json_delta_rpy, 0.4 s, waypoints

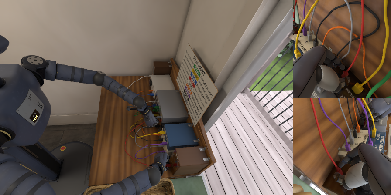R 741 -209 48, 65 -9 -76, -2 99 -14, 7, tips 18 32 124, 17 63 126, 6 45 64, -10 42 57, -22 41 52. L 723 83 43, 64 38 -66, -4 88 47, 10, tips 15 -29 124, 15 -64 125, 6 -43 72, -10 -40 64, -22 -39 57. Base. Camera 531 -439 870, 14 66 -74, 99 -12 9

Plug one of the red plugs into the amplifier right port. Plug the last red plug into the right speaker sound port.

{"right": {"position": {"x": -14.0, "y": 0.5, "z": -1.5}, "rotation": {"roll": 0.1, "pitch": 0.0, "yaw": 0.0}, "grip": 0.10, "thumb": {"thumb_x": -2.2, "thumb_y": -2.3, "thumb_z": 0.8}, "index": {"index_x": -1.2, "index_y": 0.7, "index_z": -0.9}, "middle": {"middle_x": 0.0, "middle_y": -1.3, "middle_z": 8.1}, "ring": {"ring_x": 0.0, "ring_y": -1.6, "ring_z": 5.0}, "little": {"little_x": 0.9, "little_y": -2.1, "little_z": 6.6}}, "left": {"position": {"x": -14.2, "y": 0.8, "z": -1.8}, "rotation": {"roll": 0.0, "pitch": 0.3, "yaw": 0.1}, "thumb": {"thumb_x": -0.1, "thumb_y": -0.9, "thumb_z": 0.0}, "index": {"index_x": -0.5, "index_y": -2.4, "index_z": 0.4}, "middle": {"middle_x": 0.2, "middle_y": -0.6, "middle_z": 3.5}, "ring": {"ring_x": 0.0, "ring_y": 0.0, "ring_z": 3.0}, "little": {"little_x": 0.0, "little_y": 0.0, "little_z": 2.4}}, "base": {"forward": -0.5, "left": 0.0, "turn_left": 0.0}}
